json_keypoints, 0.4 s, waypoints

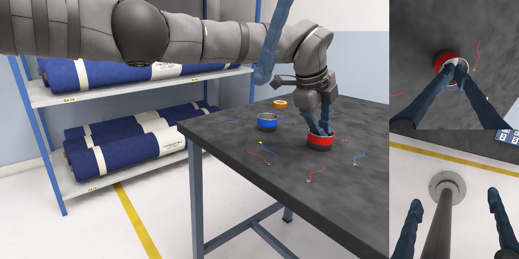R 383 -161 250, 0 0 -100, 0 -100 0, 124. L 742 -141 43, 40 -22 -89, 83 -32 45, 0. Camera 105 -187 305, 74 53 -41, 57 -82 -3
{"right": {"points": [383.4, -161.0, 370.2, 383.4, -89.0, 250.2, 383.2, -233.0, 250.1]}, "left": {"points": [693.8, -115.2, 150.2, 750.1, -144.5, 47.9, 733.5, -138.1, 38.9]}}

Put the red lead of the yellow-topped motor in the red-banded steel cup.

{"right": {"points": [383.2, -160.9, 370.3, 383.3, -88.9, 250.3, 383.0, -232.9, 250.2]}, "left": {"points": [693.8, -115.2, 175.3, 760.5, -148.5, 78.6, 723.1, -134.1, 58.2]}}
